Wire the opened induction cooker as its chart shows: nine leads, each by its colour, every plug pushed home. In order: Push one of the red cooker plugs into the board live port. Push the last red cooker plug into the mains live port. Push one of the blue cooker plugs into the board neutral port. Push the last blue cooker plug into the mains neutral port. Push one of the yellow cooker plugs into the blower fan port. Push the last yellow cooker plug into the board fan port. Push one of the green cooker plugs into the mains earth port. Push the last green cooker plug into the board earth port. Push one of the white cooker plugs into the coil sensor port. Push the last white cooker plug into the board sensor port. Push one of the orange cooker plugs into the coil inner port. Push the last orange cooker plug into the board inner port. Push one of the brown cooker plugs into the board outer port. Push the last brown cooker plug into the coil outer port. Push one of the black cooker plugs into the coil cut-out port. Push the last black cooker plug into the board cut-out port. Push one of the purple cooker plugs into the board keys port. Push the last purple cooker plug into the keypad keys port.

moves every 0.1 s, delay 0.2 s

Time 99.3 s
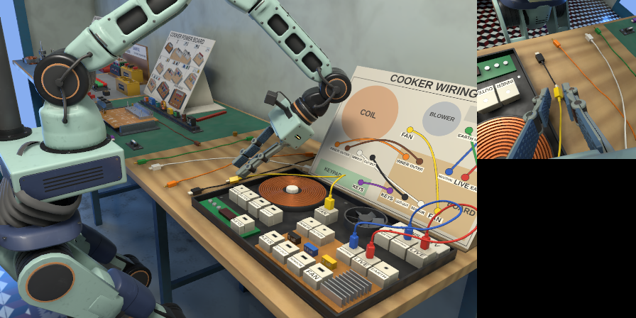C522 R501599486430570509475464590025e484493484

R496512503503500501500
R497510502502501500500
R498506502
R498503501
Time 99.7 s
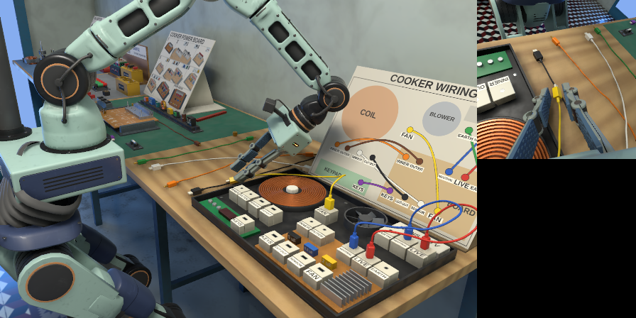C522 R500604488428569512475459588025e485496483

hold
hold
hold
R500500499500500500475
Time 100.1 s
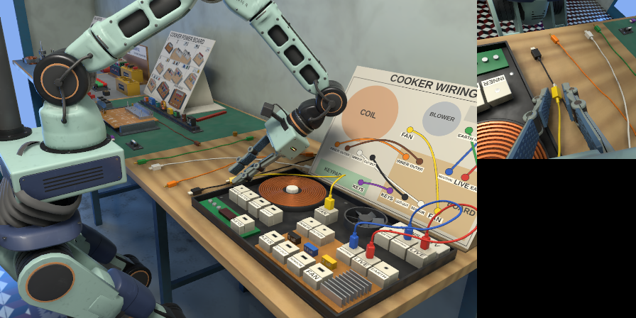C522 R499605488429569513476459588025e485496483

hold
hold
hold
hold
hold
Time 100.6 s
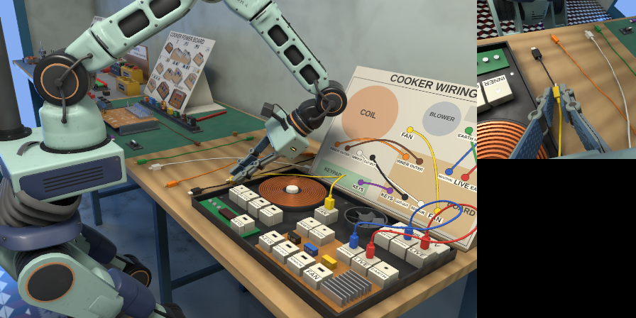C522 R499605488429569513476459588012e485496482

hold
hold
R500490500
R500479499498502498500
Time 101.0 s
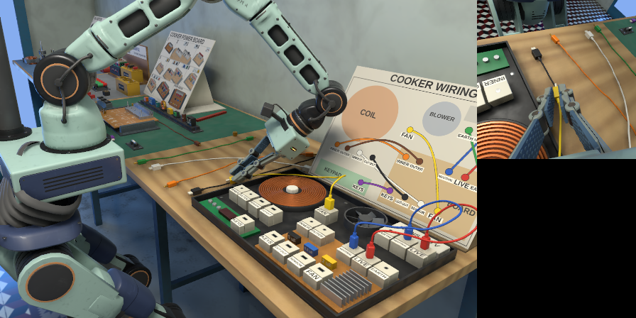C522 R499605488429569513476459588011e485496482

R499471496496505495500
R498469494494507493500
R498470492491510492500
R498474490490511491500
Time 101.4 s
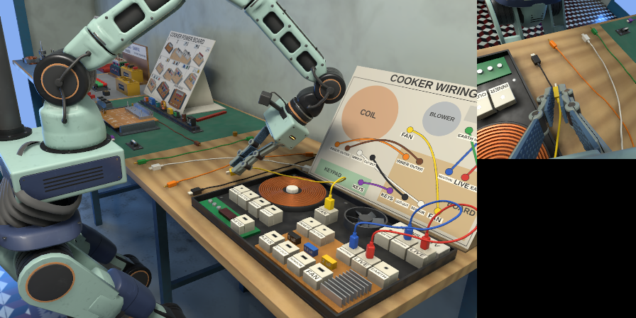C522 R499596487433573514478464591011e477485482

R499478489489511490500
R500482486489511490500
R503485483489511490500
R505486480490511489500
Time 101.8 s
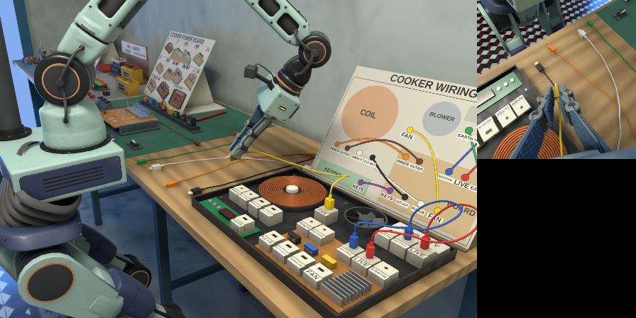C522 R498585482447584511490480598011e464472482

R507488476490511489500
R509490472490512489500
R512492469490512490500
R514493467490512489500
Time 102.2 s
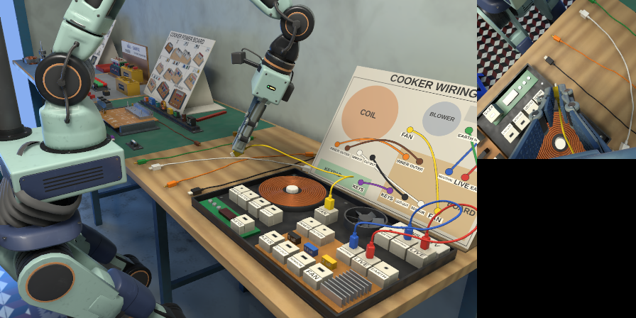C522 R501579473464593506505496600011e453465481

R515494464490511489500
R516495462490512489500
R517496460490512489500
R517497460489511489500
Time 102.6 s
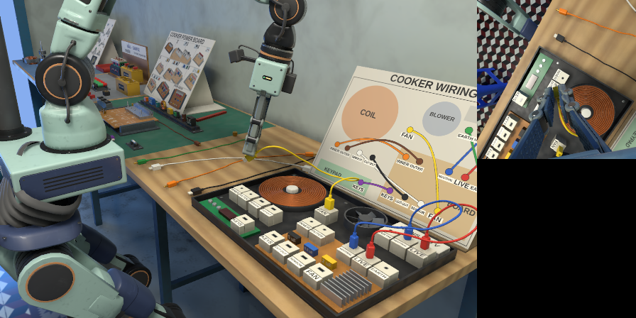C522 R507577458479598497523508597011e449462479

R516498460489511488500
R516498462490512488500
R514498462491512487500
R513499463491511487500
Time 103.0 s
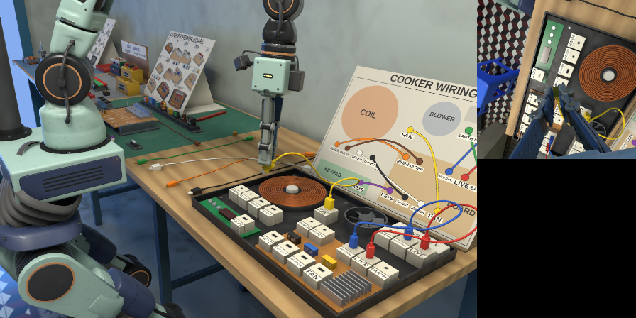C522 R514576441495599485542516589011e447461478

R511500466491510487500
R509500468492510486500
R508501470493510485500
R506501472493510485500
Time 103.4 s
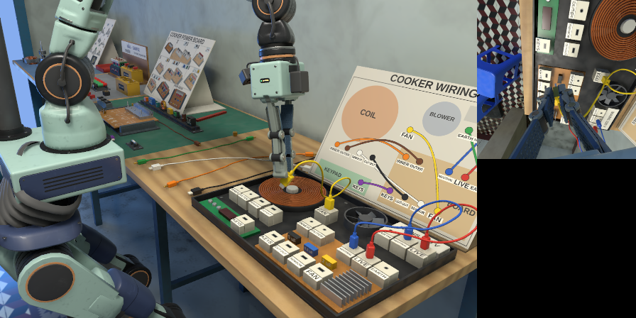C522 R520575425510596472559517579011e446461478

R505503473492511486500
R505504474492510486500
R506509475492510486500
R505515476492510487500
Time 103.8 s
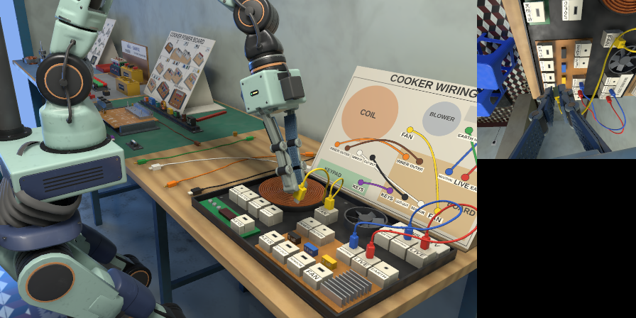C522 R523576413525588460574509567011e447462481

R505526480494508491500
R506535484496505494500
R508533484
R509524484
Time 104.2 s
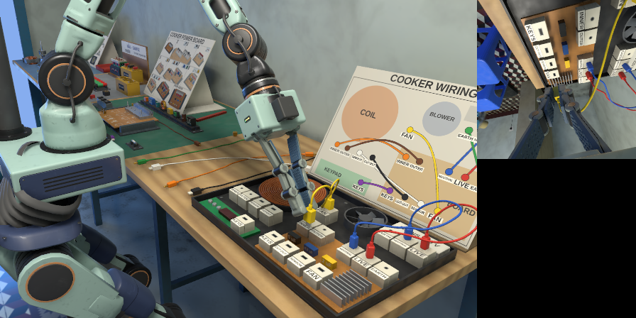C522 R525584403533579449583502556011e461470486

R508514486
R506506491
R503502496
hold
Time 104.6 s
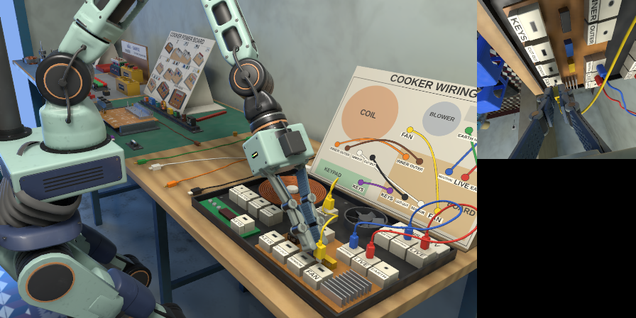C522 R529594397533578447583502555011e468475481

R500500500
hold
R500500500
R500503501499500501500
R500505501498500502500
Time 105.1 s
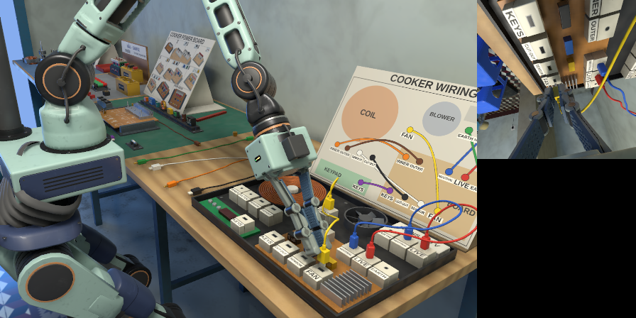C522 R529594396534578448583502556011e468475480

R500505501
R500505501499500501500
R500505500
R500505500
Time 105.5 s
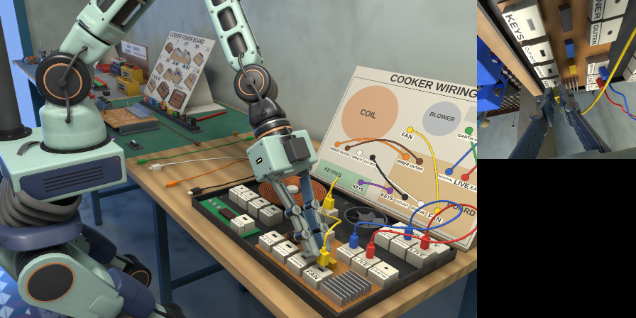C522 R529596397532578446583504555011e470477483

R500506500
R500508500
hold
hold
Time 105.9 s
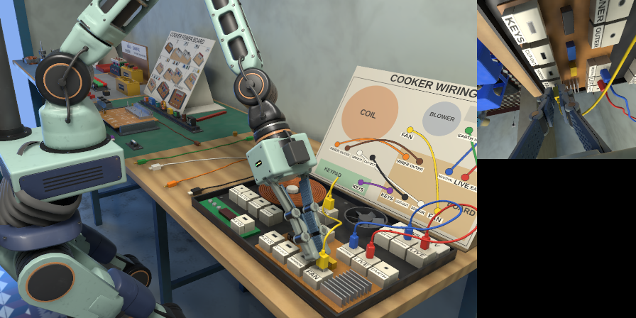C522 R529597397532577445583505556011e472479484

hold
hold
R501510499
R501514499502500501500
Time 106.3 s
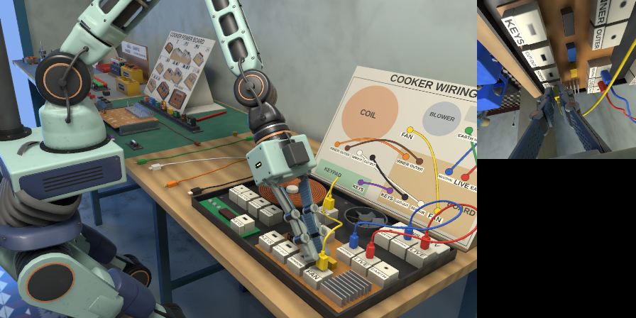C522 R529597397532577445583505555011e472479484

R501514499
R501509500501500500500
hold
R501508500
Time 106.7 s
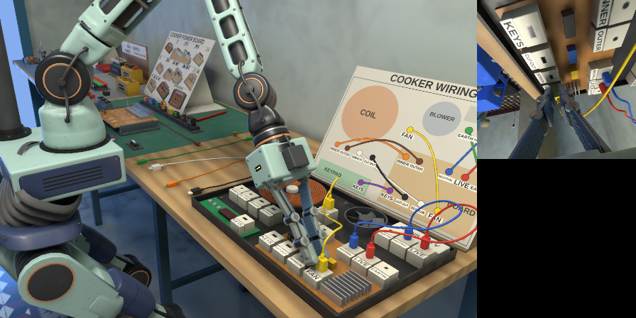C522 R529598397533577445583504555011e473480484

R501504500
R501500500
R500499500
hold
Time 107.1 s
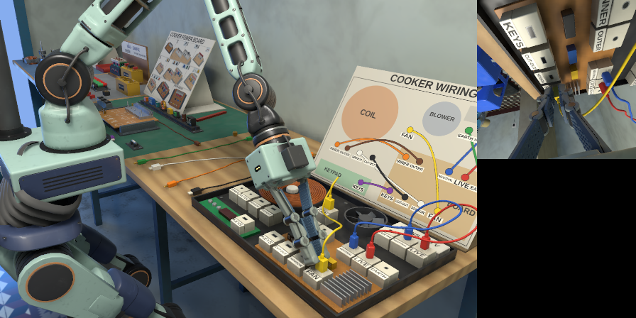C522 R529598397532577445583504555011e472479483

hold
R500499500500500500514
hold
hold
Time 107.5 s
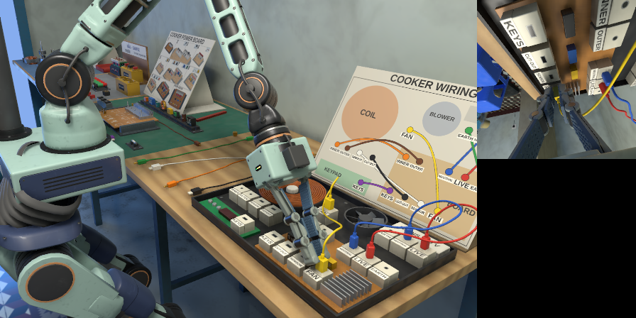C522 R529598397532578446583504555011e472479483

hold
R498496503
R495488509501499501500
R492478515503499502500
